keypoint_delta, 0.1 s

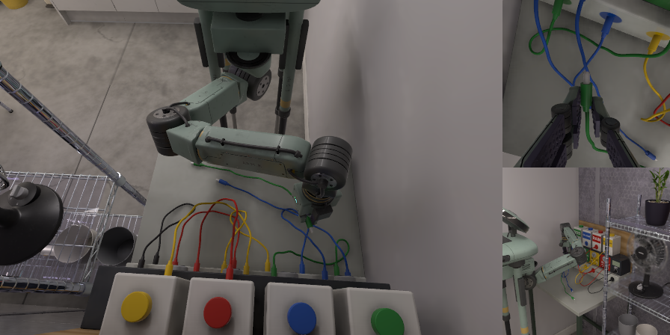R 126 636 187, 2 100 -7, -96 0 -27, 12. Base. Camera 802, -2 89 45, 100 2 0

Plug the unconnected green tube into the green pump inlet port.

R488500477487501493509501503 B500500500
